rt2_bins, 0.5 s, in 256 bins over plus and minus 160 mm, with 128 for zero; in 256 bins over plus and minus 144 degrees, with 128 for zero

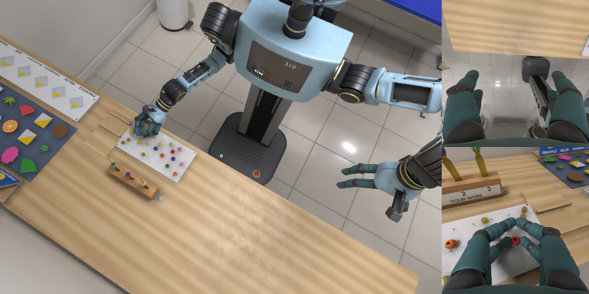R 415 -381 37, 79 -30 -54, -35 -94 0, 0, tips 19 -6 130, 19 7 130, -19 14 131, -19 -15 131. L 404 342 455, 0 0 -100, 0 -100 0, 112, tips 19 66 131, 19 -66 131, -19 -66 131, -19 66 131. Base. Camera 716 68 1078, -36 -12 -93, -47 88 6

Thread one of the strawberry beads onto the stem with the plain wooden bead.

0 165 170 180 130 133 137 255 128 128 128 128 128 128 128 128 128 128 128 128 128 128 128 128 128 128 0 128 128 128 128 128 128 128 128 128 128 128 128 128 128 128
